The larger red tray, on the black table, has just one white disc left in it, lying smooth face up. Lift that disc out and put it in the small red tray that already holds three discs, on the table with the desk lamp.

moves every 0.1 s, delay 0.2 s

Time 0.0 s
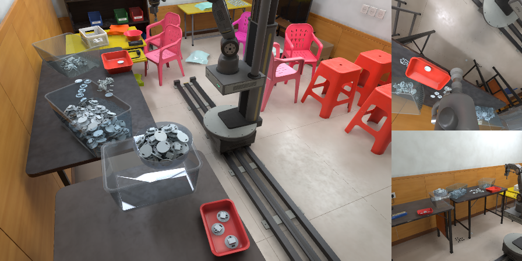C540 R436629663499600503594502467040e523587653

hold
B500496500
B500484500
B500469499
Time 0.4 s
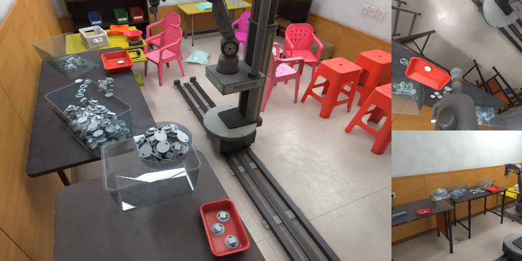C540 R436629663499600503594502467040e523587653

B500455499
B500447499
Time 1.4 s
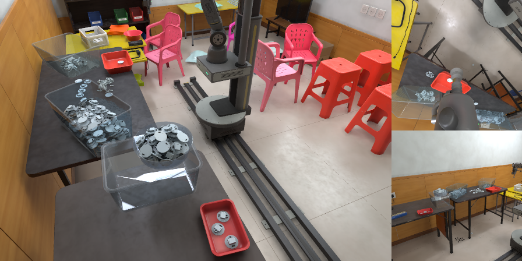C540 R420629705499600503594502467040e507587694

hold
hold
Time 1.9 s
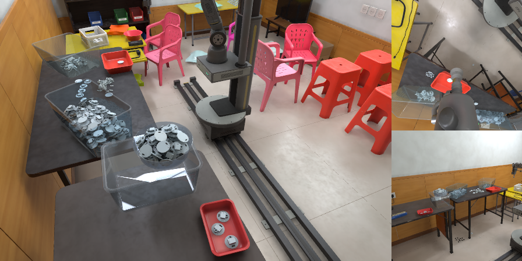C540 R420629704499600503594502467040e507587693

R491505488500493508500
R488506485501490510500
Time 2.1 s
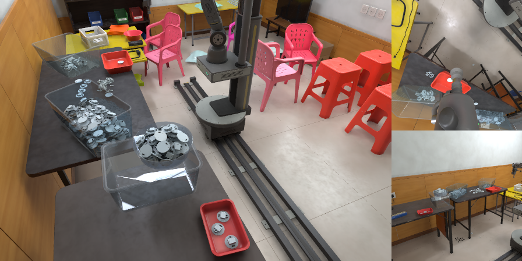C540 R419630703496600503595504469040e508586693

R486508482501489512500
R484509481500488513500
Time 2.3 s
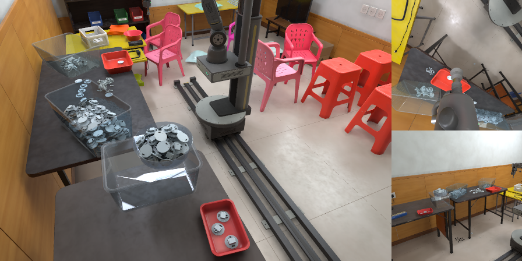C540 R417631700490599503596511475040e510586692

R484510480500487513500
R483510479501487513500
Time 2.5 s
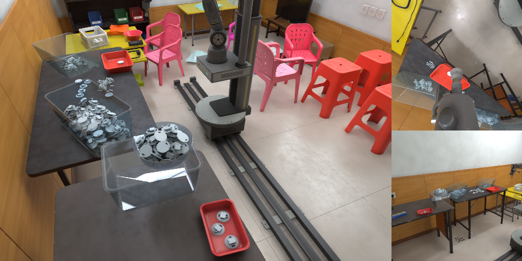C540 R414633696480598502597520483040e511585692

R483510478501487513500
R482512476502486512500
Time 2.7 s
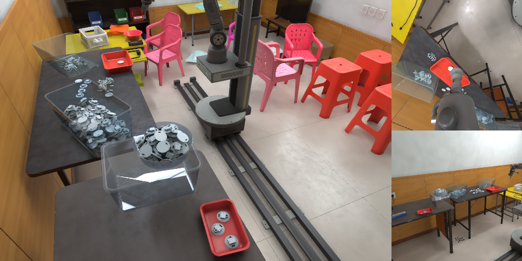C540 R410635692471596500595529493040e512585691

R481514475503485510500
R479516474503484508500
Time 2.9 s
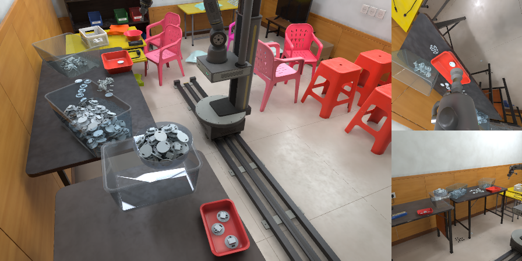C540 R406637687462592497592538503040e512585691

R478517473504483505500
R478517472506483503500
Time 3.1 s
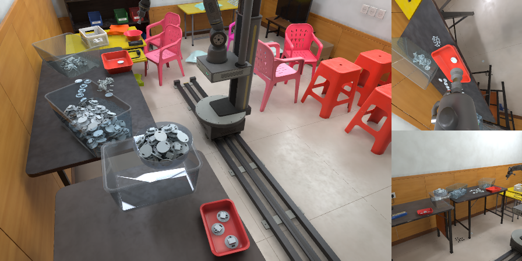C540 R402641681456590495588544515040e509586690

R478519472507483503500
R479520473507484503500
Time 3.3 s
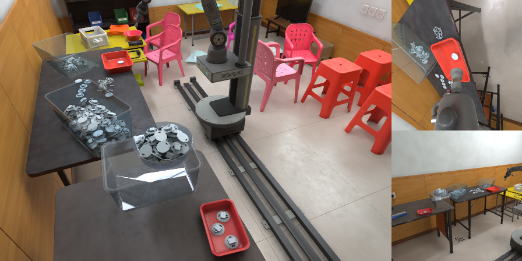C540 R397644675454589492584546528040e504588689

R479521473507484502500
R479522474507484503500
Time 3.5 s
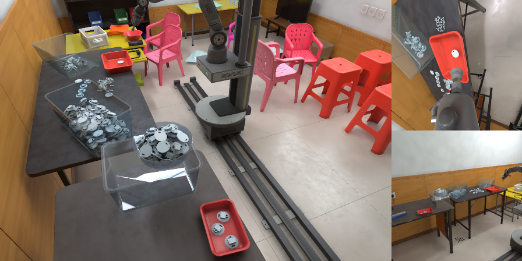C540 R392649669453588491579546541040e498591687

R480524475507484503500
R481524475508484503500
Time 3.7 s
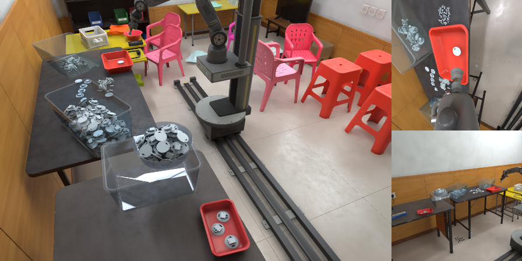C540 R389652664453588490574545550040e495592687

R482523478508485503500
R485522481507486503500
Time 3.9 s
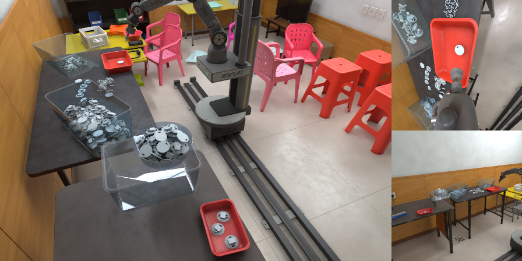C540 R383659657453588489564542564040e487598684

R488519484505489502500
R491515489504492501500
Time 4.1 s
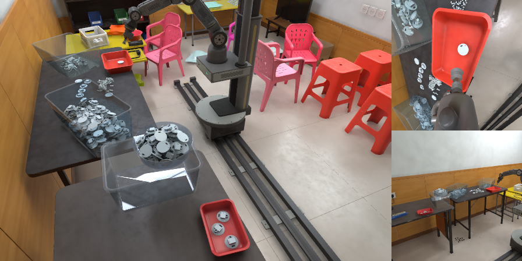C540 R379664652452587489555540573040e483601682

R494509493503495501500
R497506496502497501500
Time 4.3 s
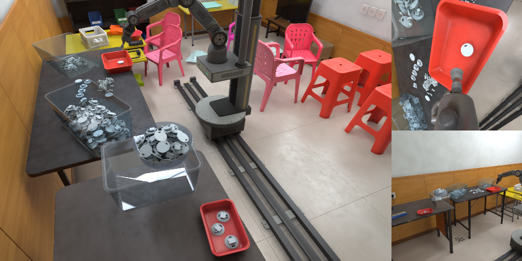C540 R377668649452587489549537579040e480604681

R499502498
R499501499
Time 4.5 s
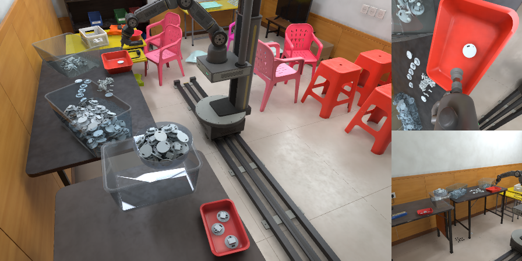C540 R376670648452587489546536581040e479605681

hold
R500500500500499500500
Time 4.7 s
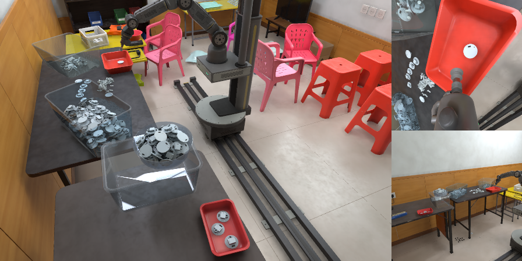C540 R375670648452587489545536582040e479605681

hold
hold
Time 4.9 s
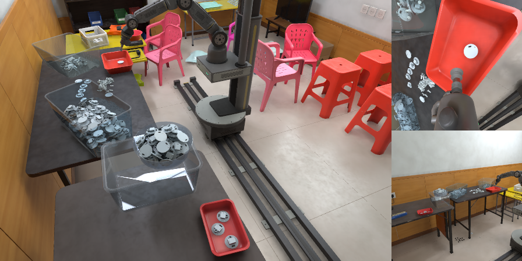C540 R375670647452587489545536582040e479605681

hold
hold
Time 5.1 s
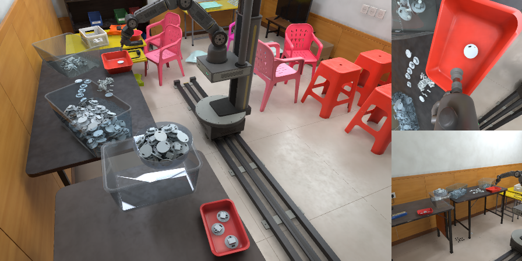C540 R375670648452587489545536582040e479605681

R498504502501501498500
R497509504501501495500
R495516505502500491500
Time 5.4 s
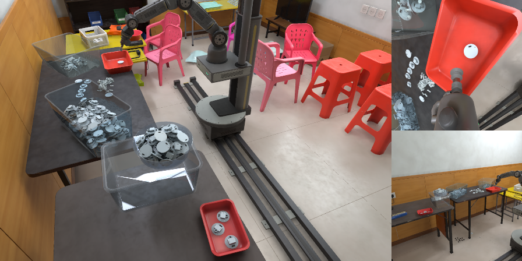C540 R375671648453587489546535582040e479606681

R493519507503500487500
R492525508503500485500
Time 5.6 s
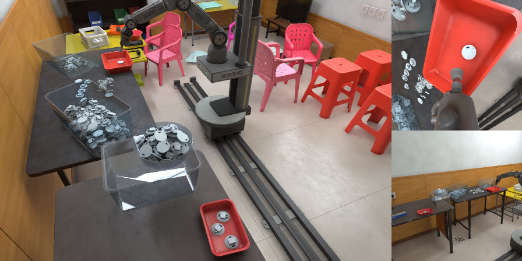C540 R374674649458590491548531582040e475609680

R492527508503500485500
R494525507504500485500
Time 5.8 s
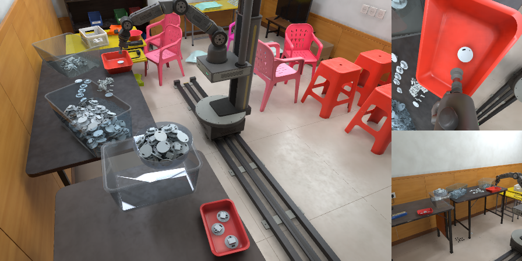C540 R372679651469595493551523583040e470616680

R496523505503501487500
R498521503502500492500
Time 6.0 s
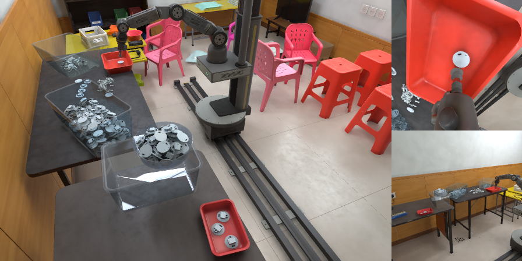C540 R371685652480598495553515583040e464626679

R499519501501500496500
R499513500
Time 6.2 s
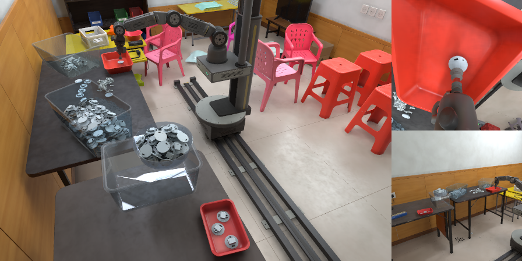C540 R370690653487599497554510584040e461633677

R499508500
R500504500
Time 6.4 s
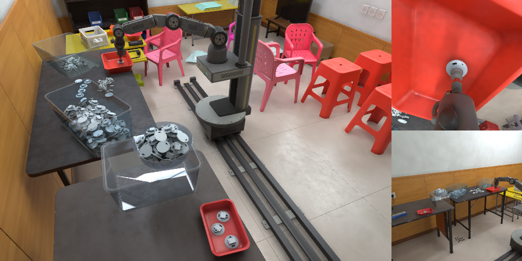C540 R370693653489599497554509583040e460636677

R500504500
hold
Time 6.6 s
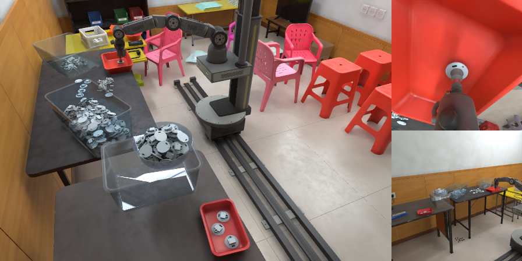C540 R370693653488599497554509583040e460636677

hold
hold
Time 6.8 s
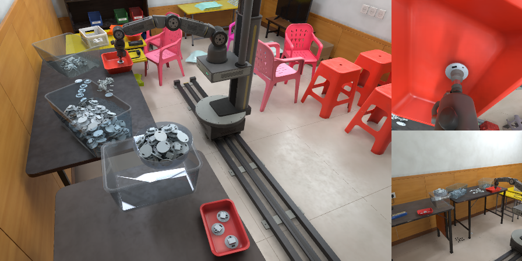C540 R370694653488599497554509583040e460636677

R500501501500500500460
hold
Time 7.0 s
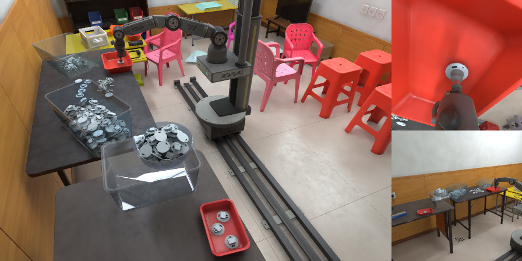C540 R370694653488599497554509583040e460636677

hold
hold
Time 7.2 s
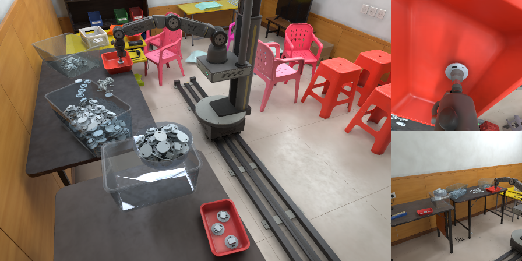C540 R370694653488599497554509583040e460636677

hold
hold
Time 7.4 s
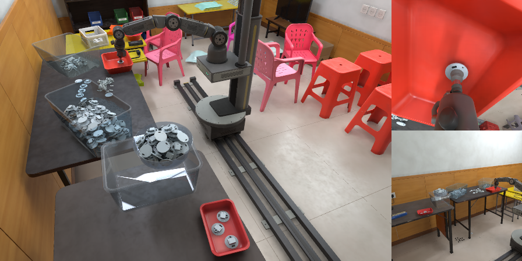C540 R370694653488599497554509583000e460636677

hold
hold
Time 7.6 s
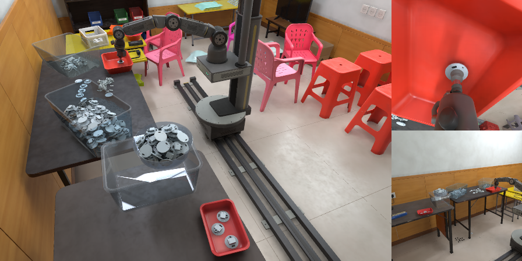C540 R370694653488599497554509583000e460636677

R500497499
R501490499
R505479498500499501500
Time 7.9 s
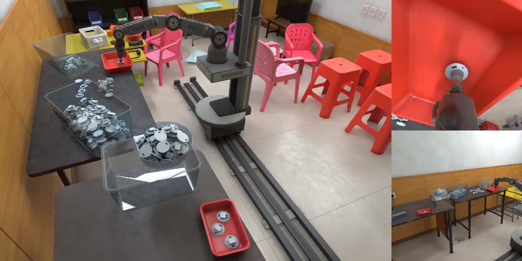C540 R370693653488599497554508583000e460636677

R510469497499497503500
R516462494498494505500
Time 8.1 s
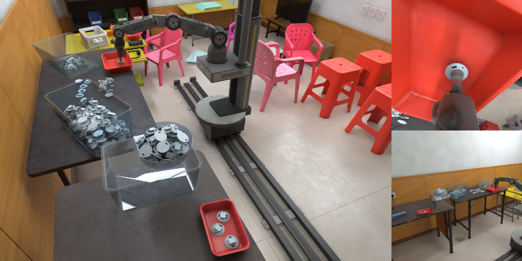C540 R371689653488599497554509584000e461633677

R523459491496491508500
R529460488496489509500
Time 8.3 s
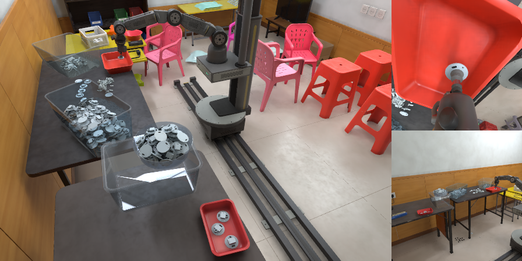C540 R374681652484599495550512586000e465623679

R532462488496489509500
R534465485496488509500
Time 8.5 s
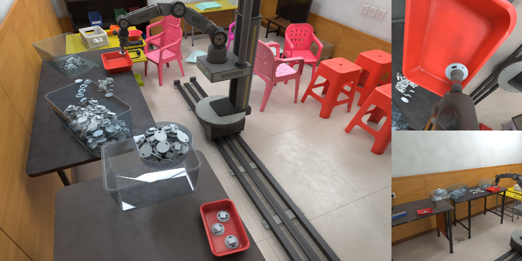C540 R381672649478597491542518589000e473611682

R536467485495488510500
R537469483495489509500
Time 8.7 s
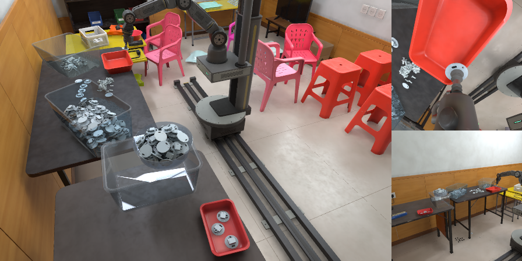C540 R388664646472595485532524592000e482602684

R538471483496489509500
R539474482497491507500
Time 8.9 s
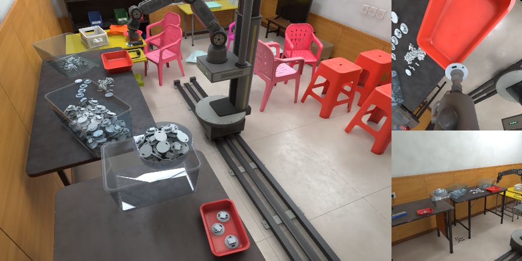C540 R396657642466592479522529593000e492594686

R540475480498495504500
R539477479
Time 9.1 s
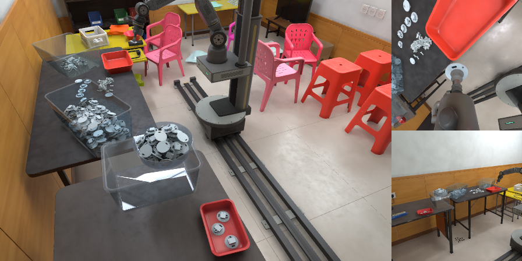C540 R405651638462589474513533594000e501589687

R541479478
R540482479
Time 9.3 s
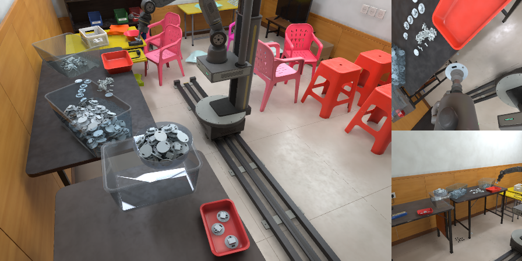C540 R414646634461588473512533594000e509586687

R537484479
R532487482
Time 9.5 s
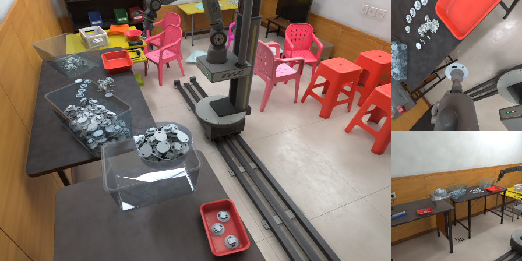C540 R423642629461588473512533594000e516584686

R527490485
R521493489
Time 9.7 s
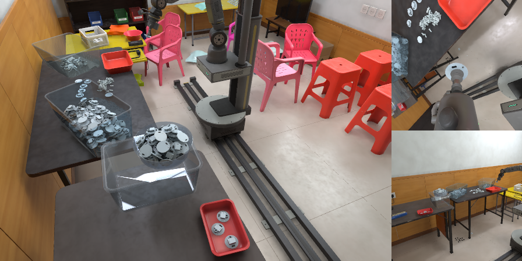C540 R430639625462588473512533594000e522583685

R514496491
R508498495
